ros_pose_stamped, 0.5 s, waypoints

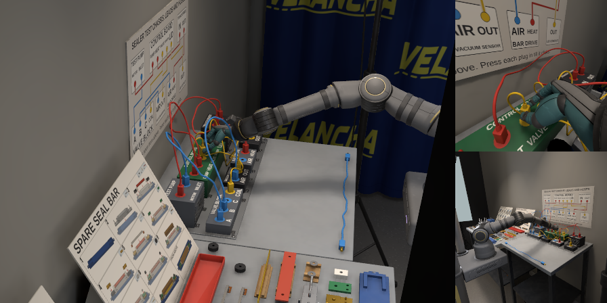R 766 -50 97, 63 36 -69, 50 -87 1, 3, tips 13 28 104, 13 50 105, 5 38 53. Base. Camera 394 1685 969, 15 -88 -44, -98 -19 3
pose: {position: {x: 0.7661, y: -0.0501, z: 0.0965}, orientation: {x: -0.886, y: -0.240, z: -0.384, w: 0.097}}
gripper: {position: 0.0030}
thumb: {thumb_x: 0.0127, thumb_y: 0.0284, thumb_z: 0.1040}
index: {index_x: 0.0131, index_y: 0.0499, index_z: 0.1051}
middle: {middle_x: 0.0055, middle_y: 0.0381, middle_z: 0.0527}
base: {forward: 0.0000, left: 0.0000, turn_left: 0.000}

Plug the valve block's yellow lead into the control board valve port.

pose: {position: {x: 0.7651, y: -0.0489, z: 0.0862}, orientation: {x: -0.886, y: -0.241, z: -0.383, w: 0.097}}
gripper: {position: 0.0000}
thumb: {thumb_x: 0.0169, thumb_y: 0.0604, thumb_z: 0.0870}
index: {index_x: 0.0202, index_y: 0.0183, index_z: 0.0861}
middle: {middle_x: 0.0055, middle_y: 0.0381, middle_z: 0.0526}
base: {forward: 0.0003, left: 0.0000, turn_left: 0.000}
